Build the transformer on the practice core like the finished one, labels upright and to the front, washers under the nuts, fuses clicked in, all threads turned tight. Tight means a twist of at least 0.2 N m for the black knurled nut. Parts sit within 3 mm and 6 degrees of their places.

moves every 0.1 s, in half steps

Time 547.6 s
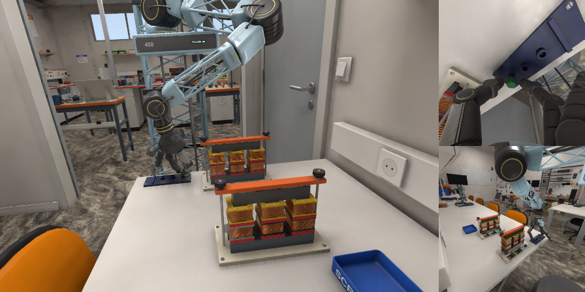C520 R457598454517597517428501569031t500472676i530625657m500526678r470624657e540470468

R500500500
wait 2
Rt500504500m500497500
Rt500505500m500495500
Rt500505500m500495500
Rt500505500m500495500
Rt500505500m500495500
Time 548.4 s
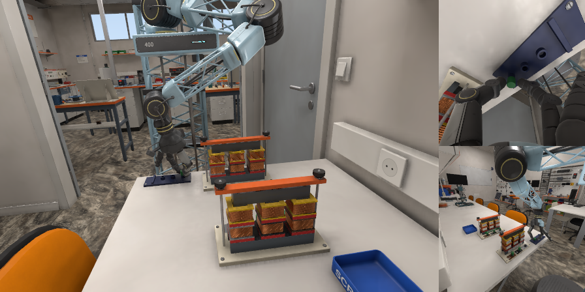C520 R457598454517597517427500569021t500477676i530625657m500521678r470624657e540470468

Rt500505500m500495500
Rt500505500m500495500
Rt500505498m500492497
Rt500516493i500497503m500475488r500495504
Rt500527486i500493506m500460476r500493506
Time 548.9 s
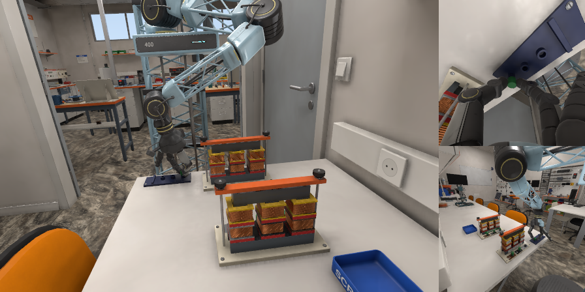C520 R457598454517597517427500569013t500481676i530624657m500517678r470623658e540470468

R500492500t500530484i500491508m500456472r500493506
R500478500i500492507m500456473r500492506
R506466501500512500500i500492506r500492506
R519462504501534502500t500528486i500492505r500492506
R534470503503556501500i500494504r500492505e501436484
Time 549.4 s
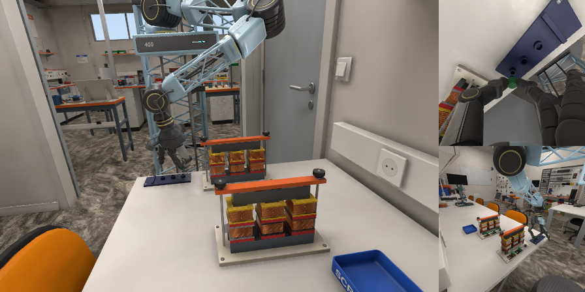C520 R458592454518597515436500577011t500482675i530611668m500517677r470612667e541463467

R545480505502574499500i500493504r500492505
R549490508500584500500i500492505r500493504
R549494508500588500500r500493504
R547498509500588500500i500494503r500494503e493432486
R546498507502588499500e493436490
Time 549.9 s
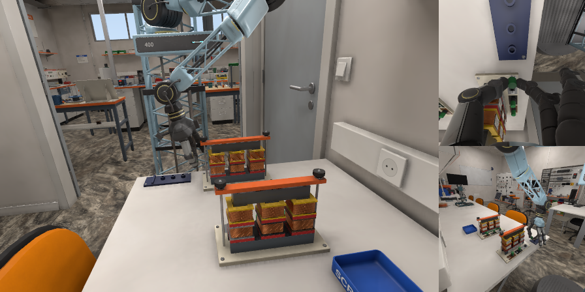C520 R471589455524597498506501600011t500482675i530602674m500517677r470601674e540444462

R547500509502588499500r500496502
R549502508501586502500i500497501r500496501
R549504508501584502500
R551506506500580500500i500496502r500497501
R543510507500566500500
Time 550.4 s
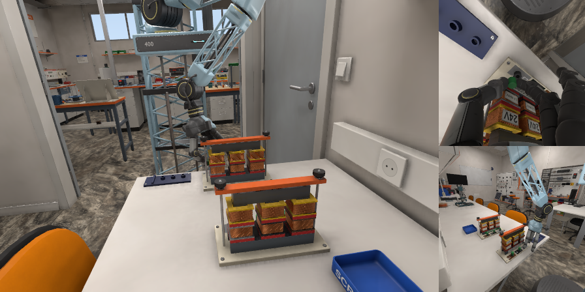C520 R484590457516597481575500566011t500482675i530597675m500517677r470595676e539428462

R531512506502548499500
R517512503502528499500
hold
R502500499500502500500
hold
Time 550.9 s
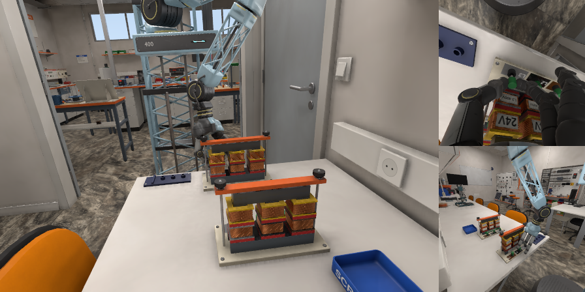C520 R488592458511597478589500545011t500482675i530595677m500517677r470595676e538425462

hold
R501508494517498503500
R502514489529498507500e442460440
R500512486522500504500e455474456
R499508496
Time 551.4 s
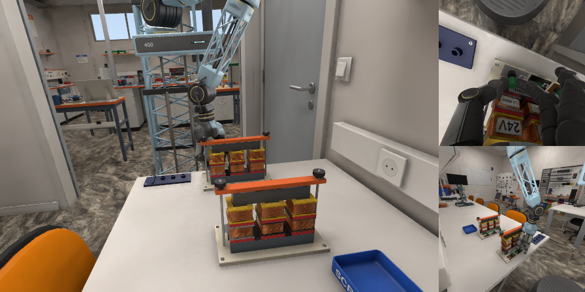C520 R488595456508599491589496546011t500482675i530595677m500517677r470595676e531421455

R501508502503500501500
R500510500
R500512500
R501514502
R500514500
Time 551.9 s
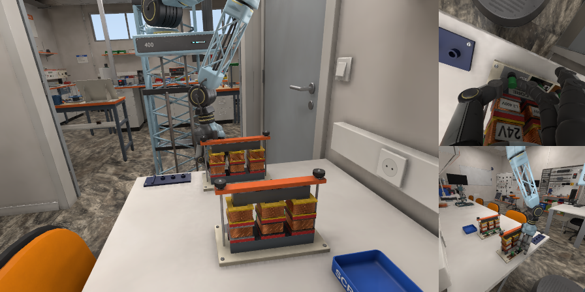C520 R488597456508599492589496546011t500482674i530595677m500517677r470595676e530422453

R500518500
R500526500
R500532500
R502532499
hold
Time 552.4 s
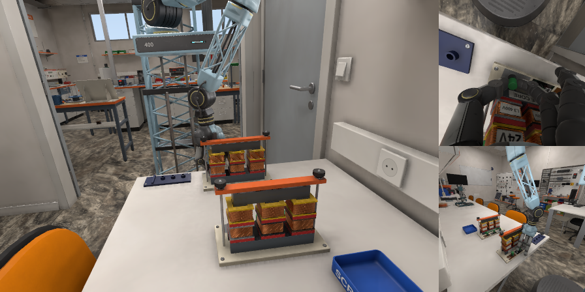C520 R488598456508599492589496545011t500483674i530595677m500517676r470595676e531425453

hold
R503508498
R503492498
R503492498
hold
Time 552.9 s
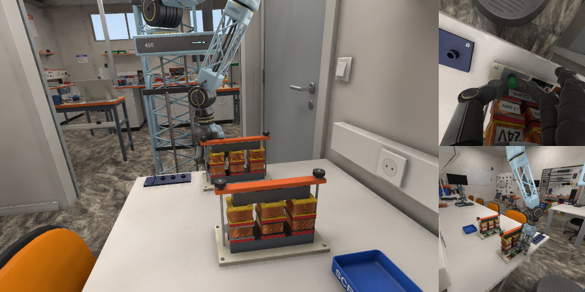C520 R488598456508599493589496546011t500482675i530595677m500517677r470595676e530423453

hold
R502506499t500529485
R502514499
R502510499
R502508499
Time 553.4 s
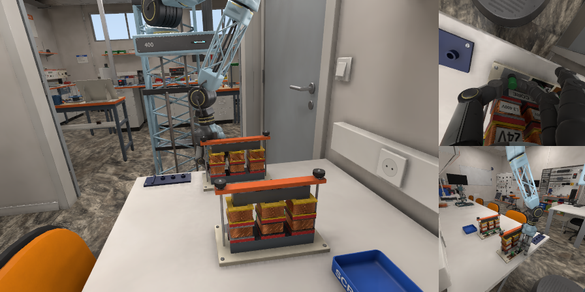C520 R488598456508599492589496545011t500482674i530595677m500517677r470595676e530424453

R502506499
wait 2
R502502499
R502496499
R502492499
R502490499
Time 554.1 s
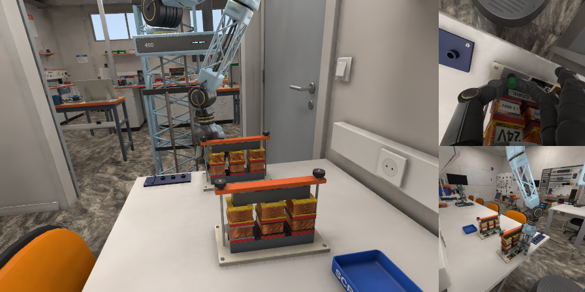C520 R488597456508599493589496546011t500482675i530595677m500517677r470595676e530423453

hold
hold
hold
R500488500
R500484500
R502482499
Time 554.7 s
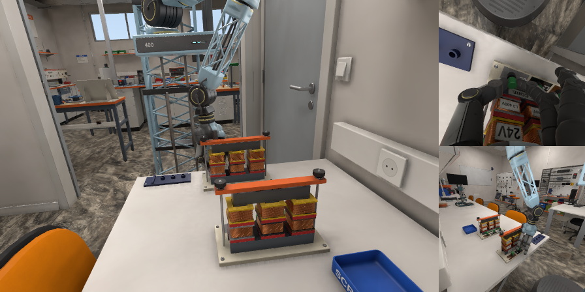C520 R488596456508599493589496546011t500482675i530595677m500517677r470595676e530422453

R500484500
hold
hold
hold
R500500500
hold
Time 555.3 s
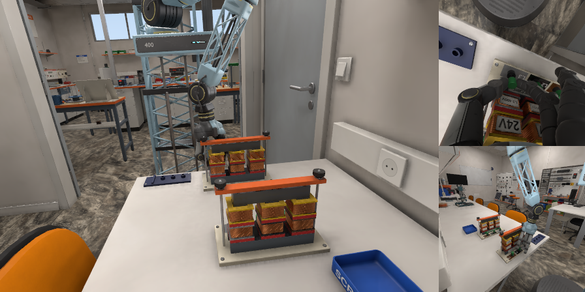C520 R489594456508599492589496546011t500482674i530595677m500517677r470595676e530419454

R498502501495510496500
R497504502490518492500
R497506502491514494500
R498506501
R499508498
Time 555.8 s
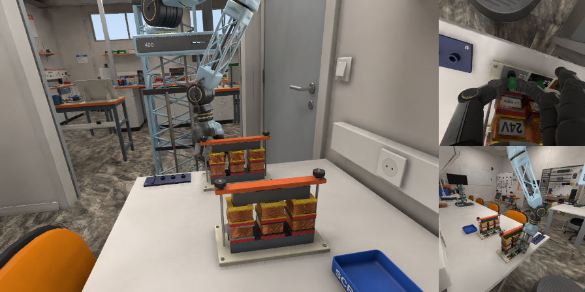C520 R488595456511599487592495538011t500482674i530595677m500517677r470595676e532423455

R500510500
R500512500
R500512500
R499514498
R500518500
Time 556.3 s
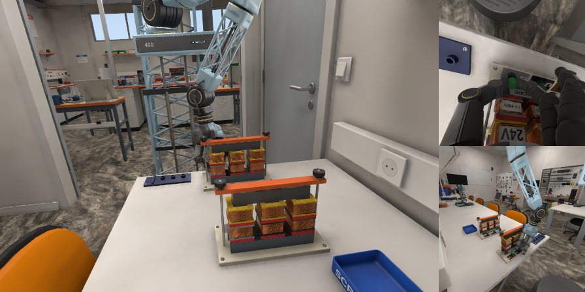C520 R488597457511599487592495538011t500483674i530595677m500517677r470595676e532426455

R500522500
R501522497
R502524499
R502528499
R502528499
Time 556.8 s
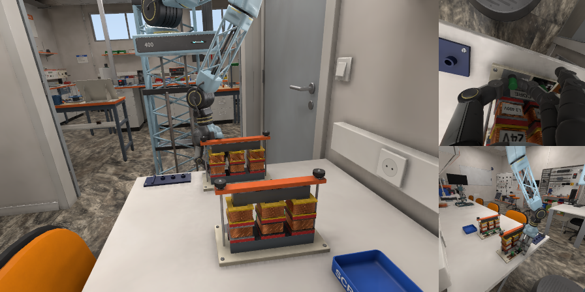C520 R488599457511598486592495538011t500484673i530595677m500518676r470595676e532428454

hold
hold
R503514498
R502504499
R502500499
R502498499
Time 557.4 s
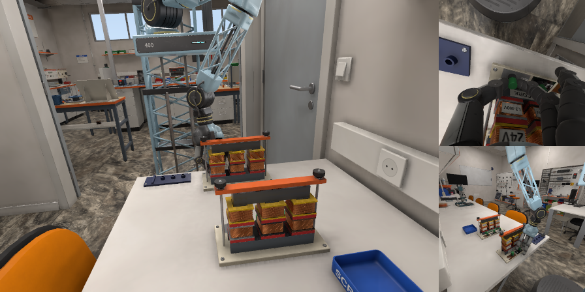C520 R488598457511598487592495538011t500483674i530595677m500517676r470595676e532427454

R502498499
hold
R502498499
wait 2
R501496497
R501494497
hold
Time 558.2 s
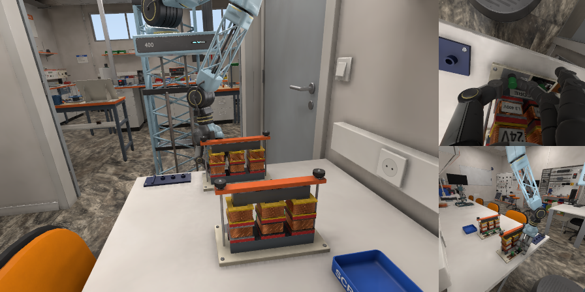C520 R488598457511599487592495538011t500482674i530595677m500517677r470595676e532426454

hold
R500504500
R500510500
R502514499
R502516499
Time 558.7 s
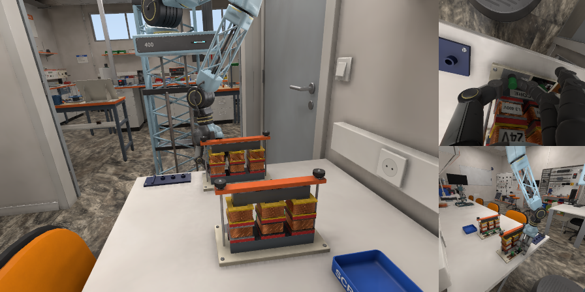C520 R488598457511598486592495538011t500483674i530595677m500517676r470595676e532427454

R502512499
R502508499
R502506499
R502504499
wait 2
R502502499t500515494m500476490
Rt500501500m500499500
Rt500499500m500500501
Rm500501500
Rt500500499
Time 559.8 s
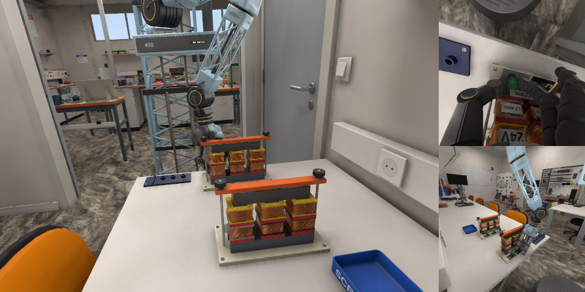C520 R488598457511598487592495538016t500480675i530595677m500519678r470595676e532427454

Rt500500499m500500499
Rt500496500i500502499m500504500r500502499
R500494500t500493501i500515491m500507500r500515492
R500482500t500491501i500519489r500517491
R504470509t500494501i500519488r500517490
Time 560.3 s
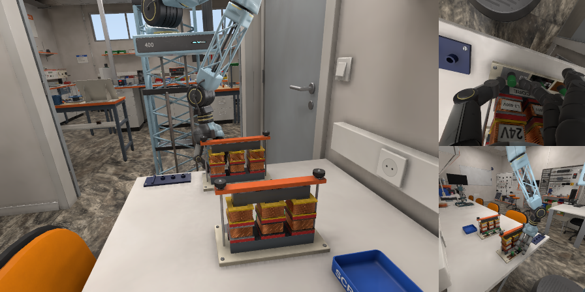C520 R488596457511598486592495538029t500474675i530609668m500525677r470608669e532425455

R515462529t500497501i500517488m500501501r500515489
R534464549i500512491r500513490
R563472566496504501500r500510492
R586484562492508503500i500504497r500506495
R604492535488512504500
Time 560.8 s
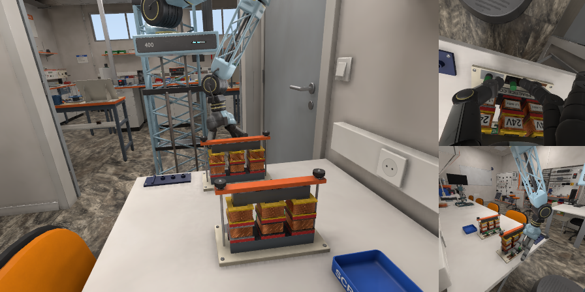C520 R504589470509598482594497534031t500472676i530624657m500526678r470623658e543416472

R608498501488512504500
R597502472
R576508459497502499500
R548512460
R525512473500500500500
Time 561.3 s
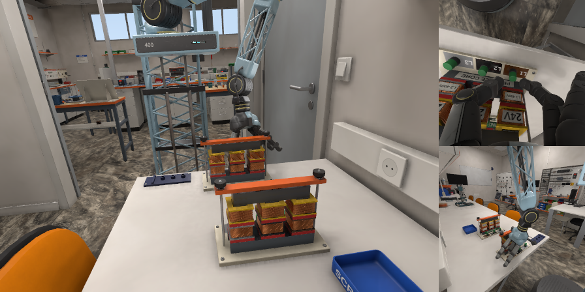C520 R524590462507597477595500530031t500472676i530623658m500526678r470624657e549411486

hold
hold
hold
hold
R500500500
hold
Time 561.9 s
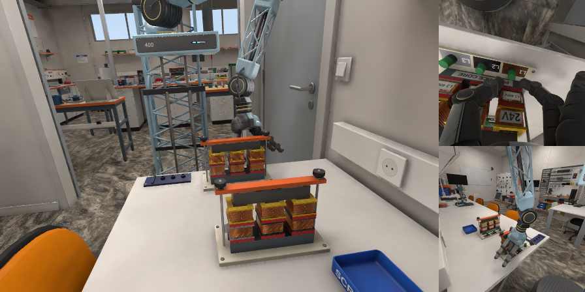C520 R524591462507597477595500530031t500472676i530623658m500526678r470624657e549412485

R501510497505498497500
R499522496511496495500
R498526494511496495500
R499524498
R502516503502500499500
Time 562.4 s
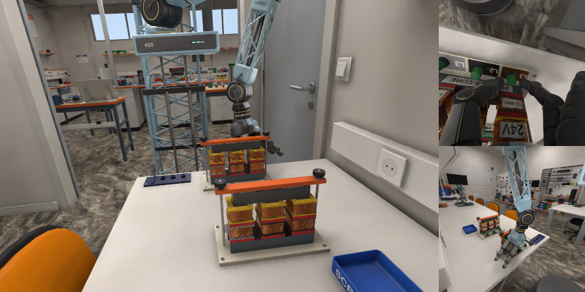C520 R524596461510598483595495532031t500472676i530623658m500526678r470624657e545415475

R501510502
hold
hold
hold
Rt500501500m500498500
Rt500505500m500495500
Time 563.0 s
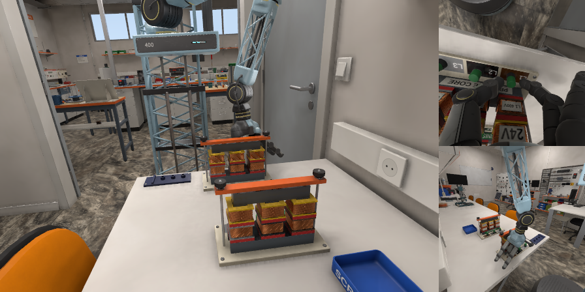C520 R524597461510598483595495532030t500472676i530623658m500526678r470624657e545417474

R498502501m500495500
Rt500505500m500495500
Rt500505500m500495500
R500498500t500505500m500495500
Rt500505500m500495500
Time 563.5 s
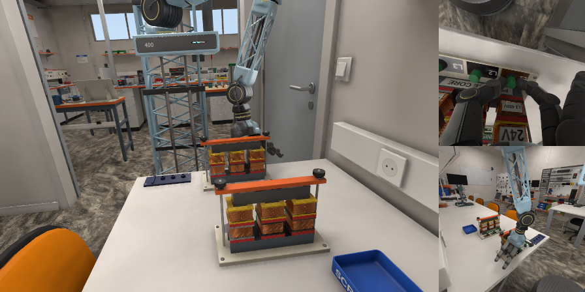C520 R524597461510598483595495532017t500478676i530623658m500518678r470624657e545417475

Rt500499500m500494500
Rt500510496i500499500m500485494r500498502
Rt500521490i500497503m500468483r500495504
Rt500532483i500493506m500456471r500493506
Rt500531484i500493506m500457472r500492506
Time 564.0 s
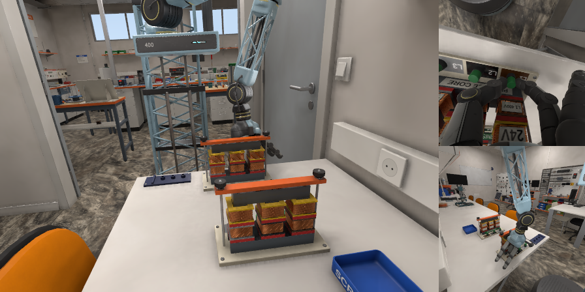C520 R524597461510598483595495532012t500480675i530618663m500515678r470619661e545417475

Rt500531484i500492506m500457472r500492506
Ri500493505r500492506
Ri500494504r500492505
Ri500494504r500492505
Ri500494504r500492505
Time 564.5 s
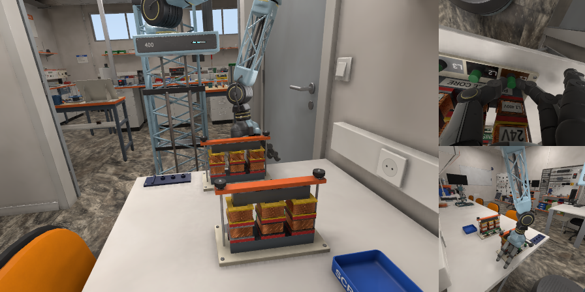C520 R524597461510598483595495532011t500480675i530608670m500515678r470607669e545417474

Ri500495503r500492505
Rr500492504
R498496501r500491504
Ri500498501r500493503
hold
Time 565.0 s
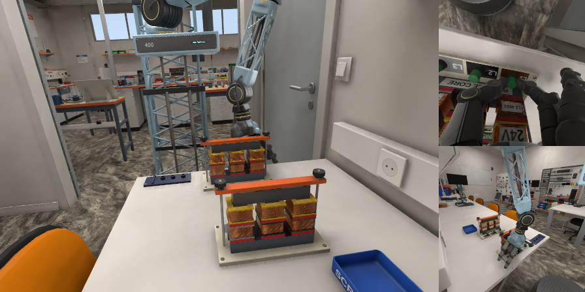C520 R524597461510598483595495532011t500480675i530603673m500515678r470595675e545417474

hold
R498492501t500530485i500497501m500456472
R498490501
R498490501
Ri500496502
hold
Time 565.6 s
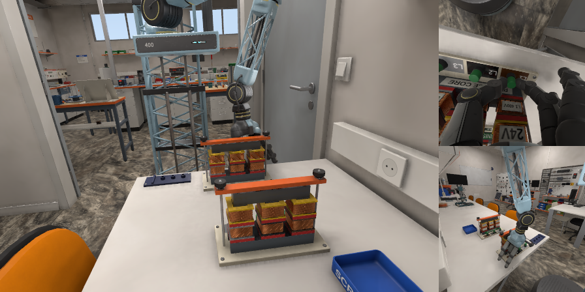C520 R524597461510598483595495532011t500480675i530599674m500515678r470595676e545416475

hold
R498488501
R498484501
R498480501
R498484501
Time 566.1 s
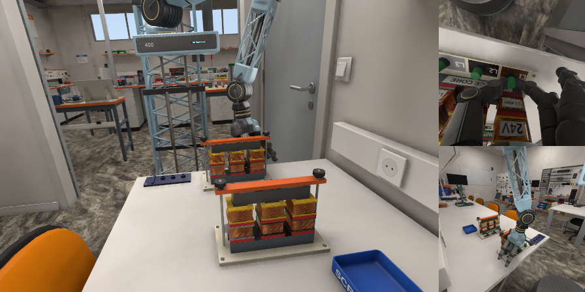C520 R524594461510598483595495532011t500481675i530597676m500515678r470595676e544414475

R498488501
R500492500
hold
hold
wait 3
R500502500
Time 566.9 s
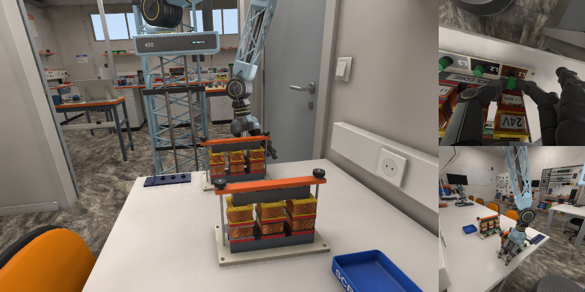C520 R524593461510598483595495532011t500481675i530597676m500515678r470595676e544412475

hold
hold
hold
R499502498502500499500
R501504497503500498500
R501506497
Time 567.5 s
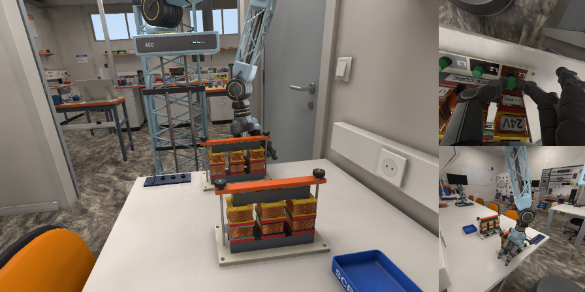C520 R524594461511598484595494531011t500481675i530597676m500515678r470595676e543413473

R500506500
R498506501
R497508499
R499510498
R500512500
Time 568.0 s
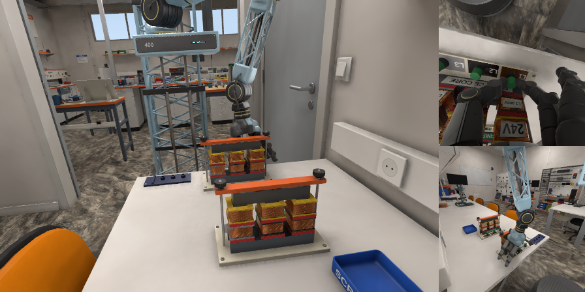C520 R524596461511598485595494532011t500481675i530597676m500515678r470595676e543415472

R500514500
R500516500
R500520500
R500524500
R500522500
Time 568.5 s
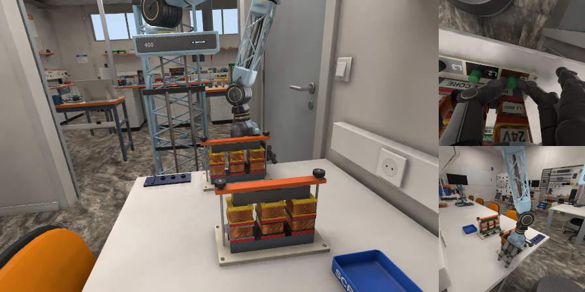C520 R524598461511598485595494531011t500481674i530597676m500515677r470595676e543417472

R500524500
R500524500
hold
hold
R503512501
R503502501
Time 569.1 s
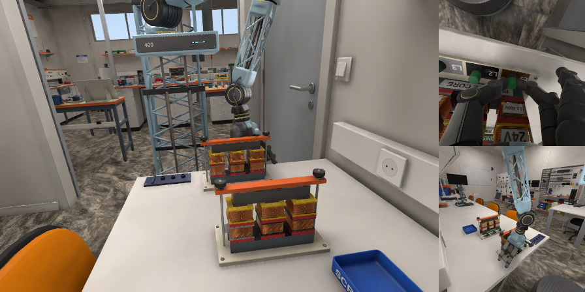C520 R524598461512598484595494531011t500482674i530597676m500516677r470595676e543417472

R501498502
R500496500
R500496500
hold
R500496500
hold
Rt500523490i500499500m500465482
R500498500t500508497m500487495
Rt500499500i500501500m500499500
Ri500501500m500501500
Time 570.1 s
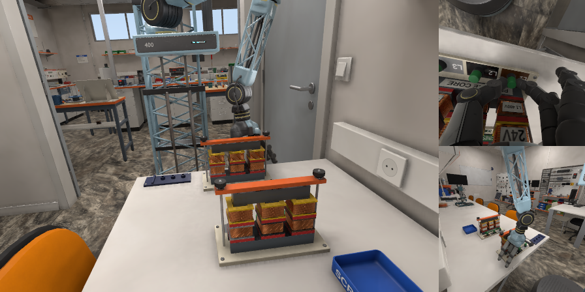C520 R524597461511598485595494532015t500479675i530597676m500517678r470595676e543417472

R500500500
Rt500500499m500500499
Rt500498499i500502499m500503499r500502499
Rt500493500i500510494m500508500r500511495
Rt500491500i500516491m500509500r500516491
R500496500t500495501i500520487m500504501r500517490
R500484500t500495501i500515490m500504501r500516489
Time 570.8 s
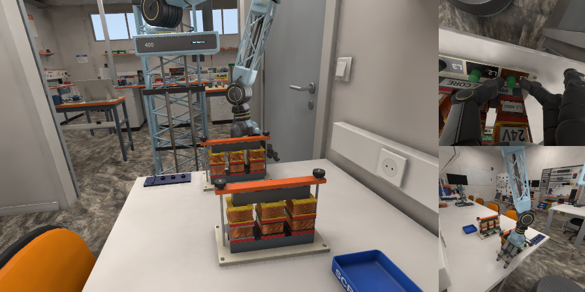C520 R524597461511598485595494532031t500472675i530612668m500526678r470609669e543416472

R498468501t500494501i500509492m500506501r500512492
R497442507t500493501i500508494m500507500r500509493
R497416514t500495500r500507495
R497396524i500505496
R497388534
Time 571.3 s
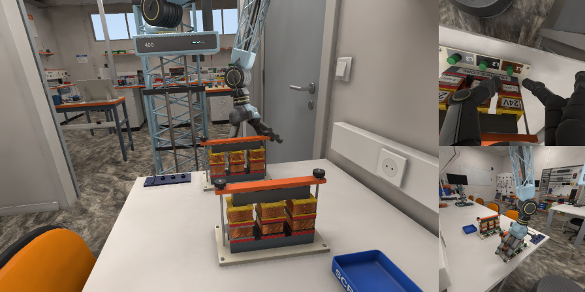C520 R524580464512598485595494532044t500465676i530624658m500532678r470624658e540398476

R494390538r500501499
R495402535
R497430527
R496460519
R500484510
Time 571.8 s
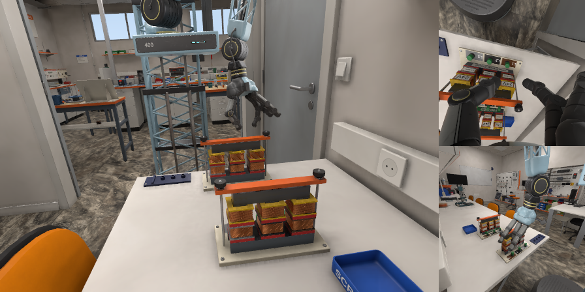C520 R523558472512598485595494531045t500465676i530625657m500533678r470625657e533376487

hold
hold
R500500500
hold
hold
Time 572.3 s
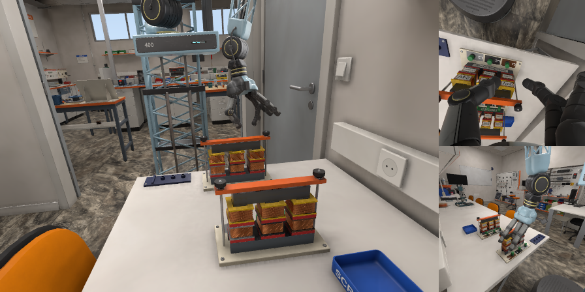C520 R523557472511598485595494531045t500465676i530625657m500533678r470625657e532375488

hold
hold
hold
hold
hold
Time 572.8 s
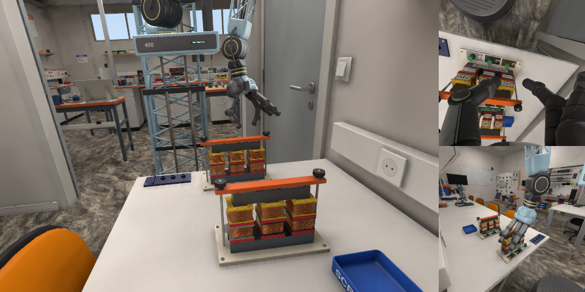C520 R523557472511598485595494531045t500465676i530625657m500533678r470625657e532375488

done
